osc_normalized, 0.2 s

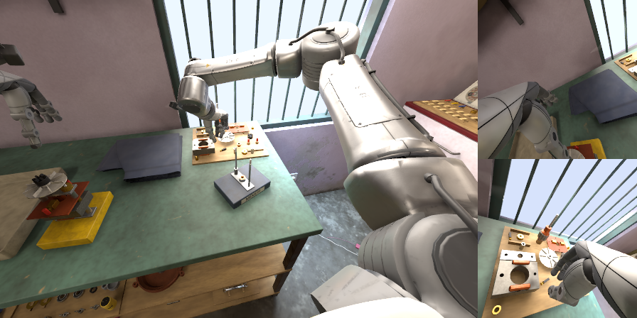R 696 -232 101, 0 -3 -100, 60 -80 3, 19, tips 16 33 134, 25 68 136, 7 68 136, -11 43 71. L 658 190 276, 0 0 -100, -100 0 0, 104, tips 9 10 133, 25 -112 135, 6 -113 135, -11 -113 131. Base. Head -27 41. Camera 131 -38 496, 67 -35 -65, -46 -89 0

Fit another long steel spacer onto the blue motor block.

[0.278, 0.006, -0.056, 0.016, -0.003, -0.096, 0.64, 0.000, 0.000, 0.000, 0.000, 0.000, 0.000, 0.000, 0.000, 0.000, 0.000, 0.000, 0.000, 0.000, 0.000, 0.000, 0.000, 0.000, 0.000, -1.00, 0.000, 0.000, 0.000, 0.000, 0.000, 0.000, 0.000, 0.000, 0.000, 0.000, 0.000, 0.000, 0.000, 0.000, 0.000, 0.000, 0.000]
